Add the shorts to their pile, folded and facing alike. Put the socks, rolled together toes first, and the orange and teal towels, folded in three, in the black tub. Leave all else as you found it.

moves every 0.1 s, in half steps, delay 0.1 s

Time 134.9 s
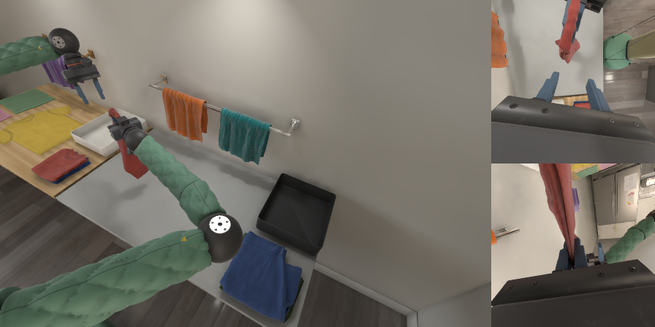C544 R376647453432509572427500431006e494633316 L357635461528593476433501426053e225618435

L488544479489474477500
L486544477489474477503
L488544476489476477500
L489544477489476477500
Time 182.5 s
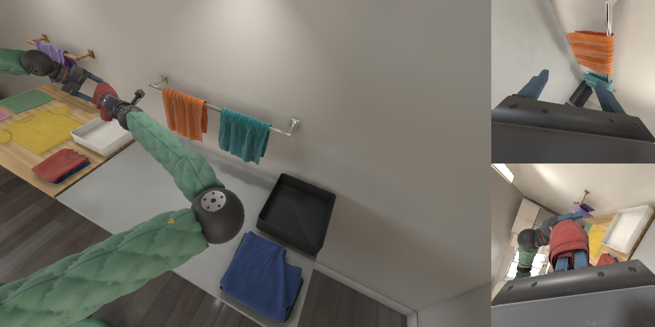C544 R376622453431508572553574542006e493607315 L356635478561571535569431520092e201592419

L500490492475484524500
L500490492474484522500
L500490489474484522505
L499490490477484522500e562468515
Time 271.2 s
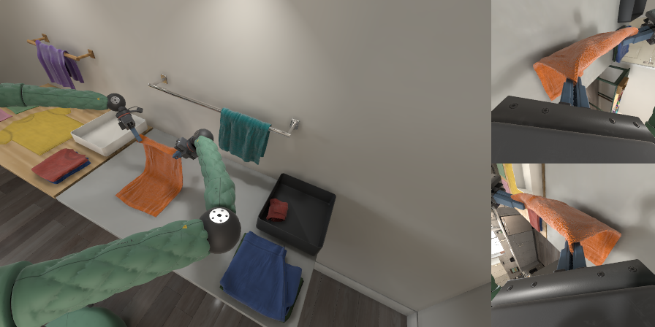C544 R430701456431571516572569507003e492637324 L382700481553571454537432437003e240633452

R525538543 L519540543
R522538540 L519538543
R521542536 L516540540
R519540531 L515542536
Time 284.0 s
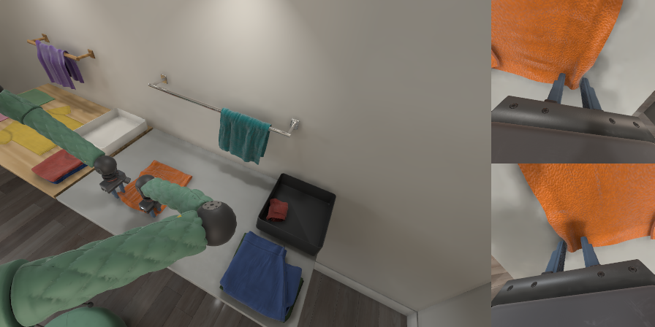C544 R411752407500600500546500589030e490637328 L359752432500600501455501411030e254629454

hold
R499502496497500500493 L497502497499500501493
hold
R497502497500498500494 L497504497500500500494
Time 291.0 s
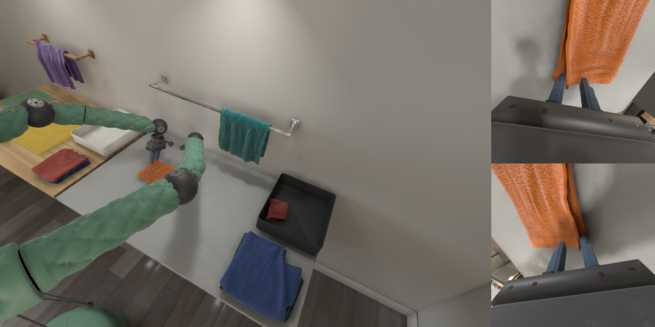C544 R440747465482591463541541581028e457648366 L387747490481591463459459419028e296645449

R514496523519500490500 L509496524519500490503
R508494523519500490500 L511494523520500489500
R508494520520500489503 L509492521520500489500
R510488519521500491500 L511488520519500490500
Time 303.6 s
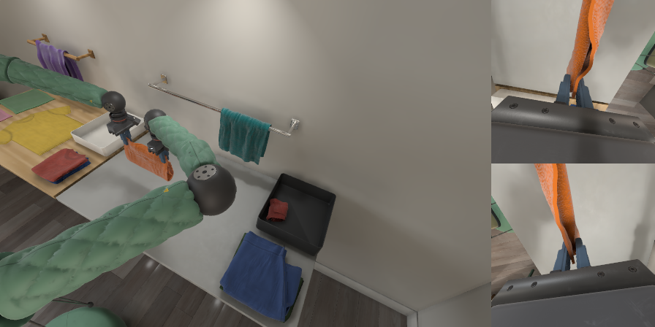C544 R425689437500600501545500589011e487604330 L374689463500600500455500411012e253596450

hold
hold
hold
hold
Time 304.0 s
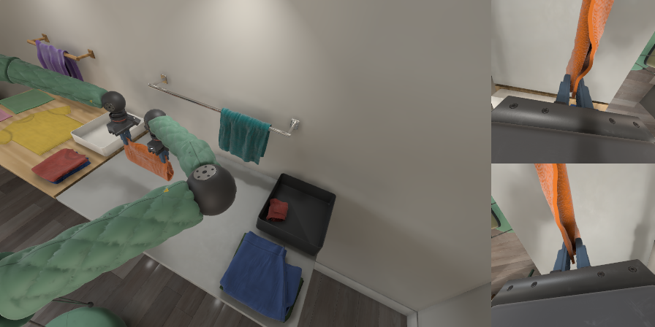C544 R425689437500600501545500589011e487604330 L374689463500600500455500411012e253596450

hold
hold
hold
hold
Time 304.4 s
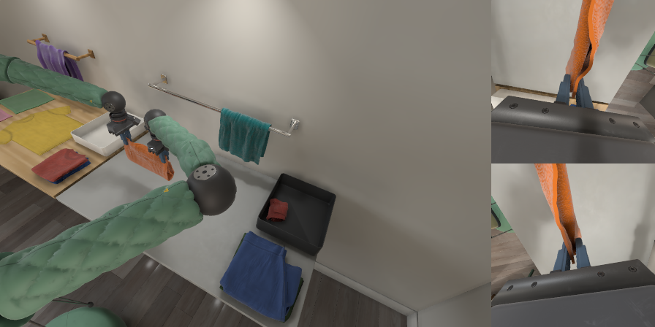C544 R425689437500600501545500589011e487604330 L374689463500600500455500411012e253596450

B501496499
B503491497
R503496497 L501498496503500500500 B506485496
L504498496 B508479494
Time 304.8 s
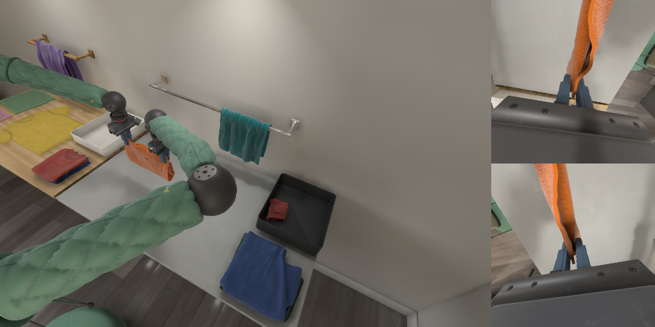C544 R425689437500600501545499589011e489604329 L375689463500600500455500411012e255596450

B510472491
B512467489
B514461488
B516456487
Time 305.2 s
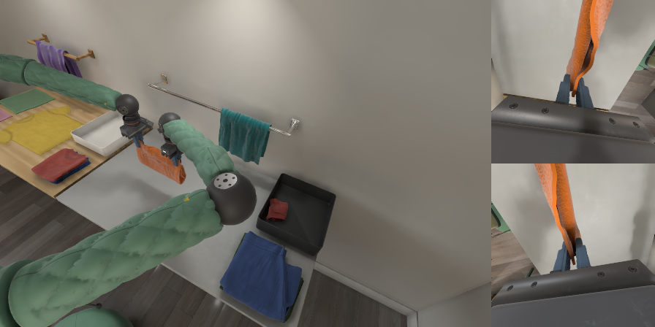C544 R442689432500600501547500588011e502604323 L392689459500600501453501412012e271596450

B517452486
B519448484
B520444482
B521440481
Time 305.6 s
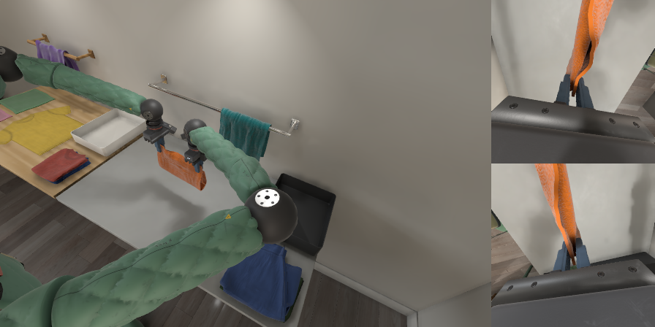C544 R468689424500600501551499586011e523604313 L420689453500600501449501414012e298596449

B521439481
B523435480
B523435479
B523435479
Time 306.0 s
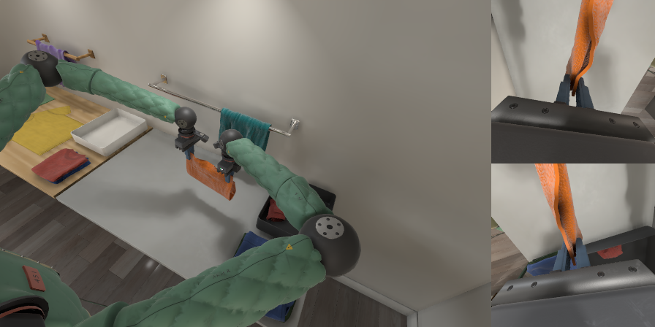C544 R503689411500600501555499583011e552604297 L456689443500600501444501417012e334596446

L499496499 B523434479
B524432479
B523435480
B522437480
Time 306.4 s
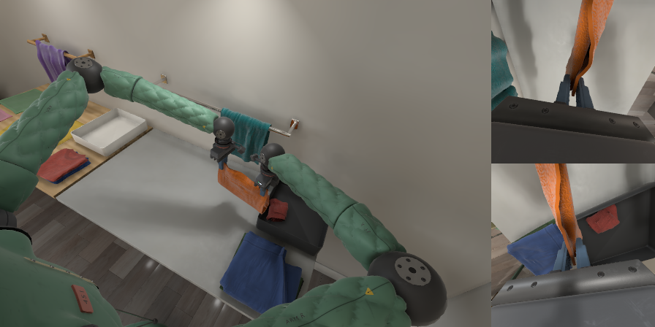C544 R535689398500600501560499580012e582604278 L490689432501600501440501420012e373596440

B522437481
B521440482
B520443482
B519448483
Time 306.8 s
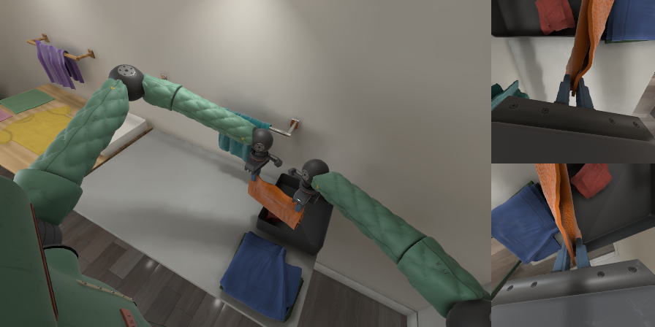C544 R573689378500600501565499576012e609604259 L531689416500600501435501424012e409596432

B518452485
B516456487
B514460488
B512465489
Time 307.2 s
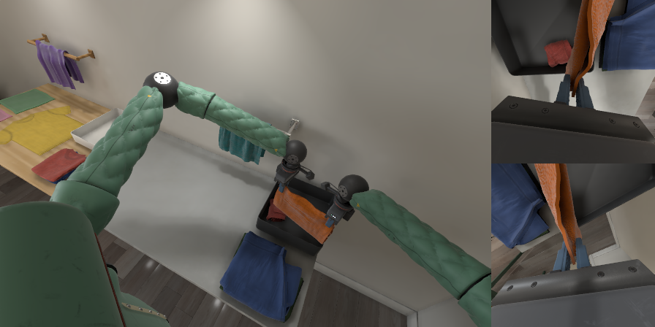C544 R599689364500600501568499573012e629604244 L558689403500600501432501427012e438596425

B510471490
B508477493
B506483495
B505488497
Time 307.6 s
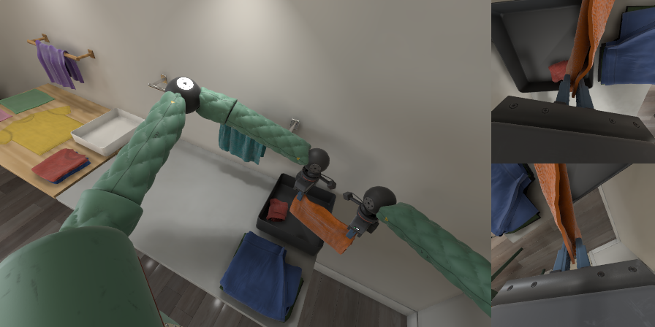C544 R615689354500600501570499571012e641604233 L575689394500600501430501429012e455596420

hold
hold
hold
hold
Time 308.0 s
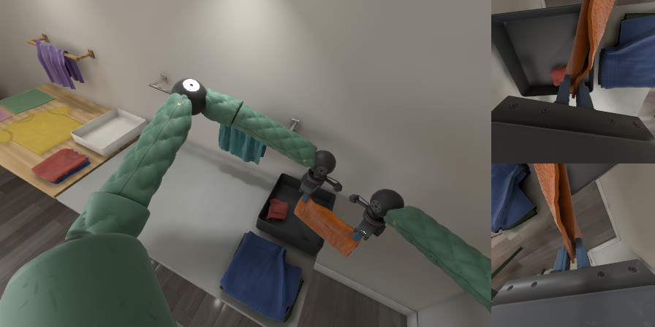C544 R618689352500600501570500571012e644604231 L579689393500600501430501429012e459596418

L500496497500502500500
hold
hold
hold
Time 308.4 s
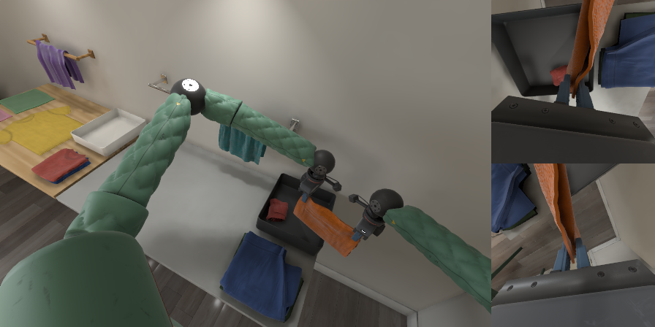C544 R618689352500600501570499571012e644604231 L578689393501600501429501429012e459596418

hold
hold
hold
hold
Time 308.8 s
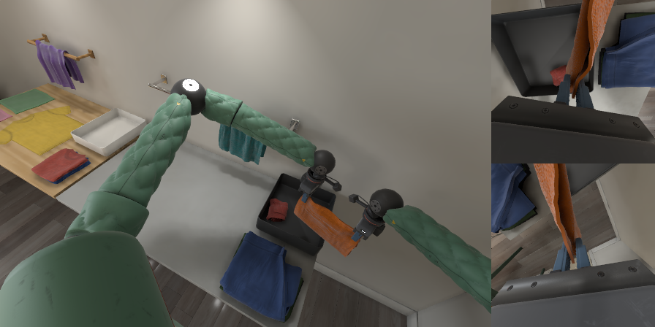C544 R618689352500600501570499571012e644604231 L578689393501600500429501429012e459596418

hold
hold
hold
hold
hold
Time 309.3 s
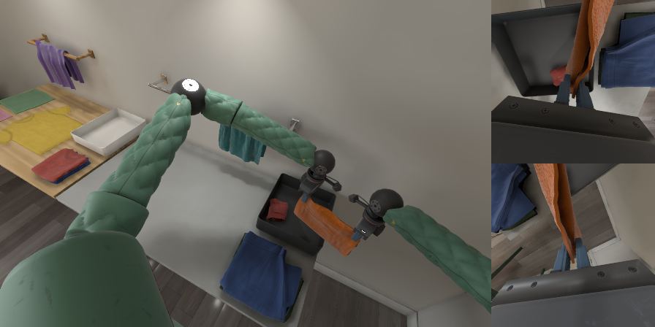C544 R618689352500600501570499571012e644604231 L578689393501600500429501429012e459596418

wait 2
R494498500500504500500 L500498506500504500500
R490498501499508501500 L503498511499508501500
R487498504497514503500 L505498520497514503500
R483498508496518504500 L507500527497518506500
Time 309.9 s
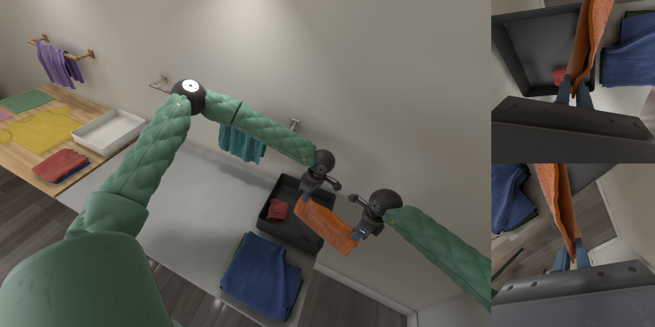C544 R617689353500600500572500569012e644604232 L579689394500600500427500431012e459597419

R479500509496522504500 L508500534497522506500
R474500511496526504500 L512500538497524506500
R472500511494526506500 L513498540497526506500
R470498512496526507500 L513500537496526507500
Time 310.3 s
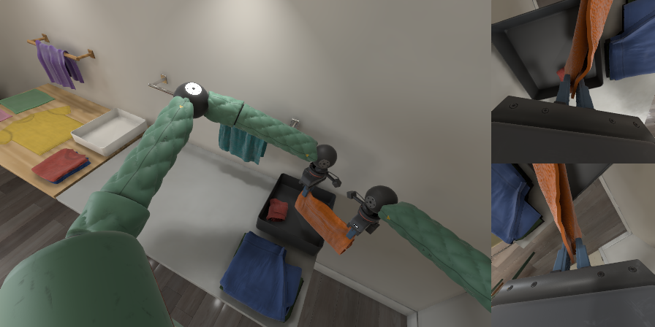C544 R613690355496600498582504557012e643604235 L581690401496600498418496443012e461600419

R469500514496528507500 L515500538496526507500
R470500515497526506500 L516500537497526506500
R469500516498526507500 L516498537498526507500
R469498516498526507500e492510532 L516498534498526507500e551518487
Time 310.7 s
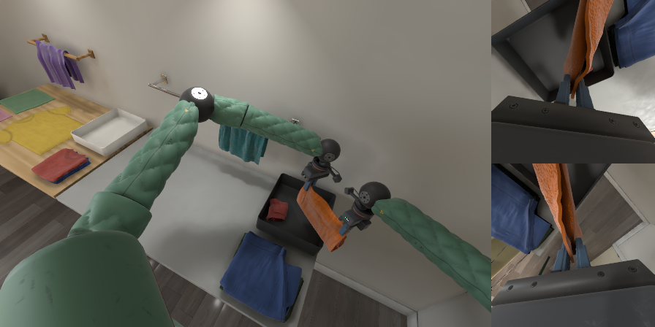C544 R607690358491599495591510541012e642605240 L585690409491600496409490459012e466603418

R470500518498526507500e492510535 L518500533498526507500e551518484
R469498519498526507500 L518498533500526506500
R466500522498528507500 L518500533498528507500
R467500523498526507500 L518498533500528508500
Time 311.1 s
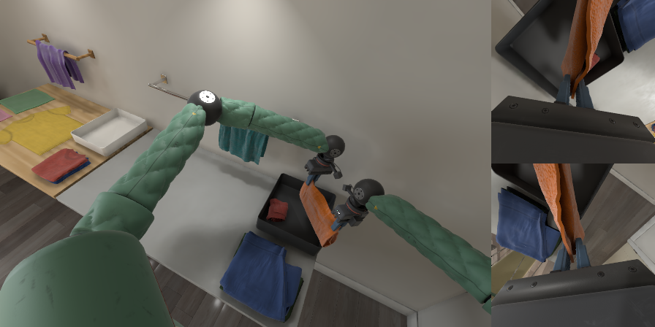C544 R601691362485599496596515523012e641605245 L588691417485599496404485477012e472604416

R467500523500526508500 L519500531501526507500
R467500523501528507500 L519500529501526507500
R467500526501528507500 L518500527501526507500
R467500526501526507500 L518498524501526507500
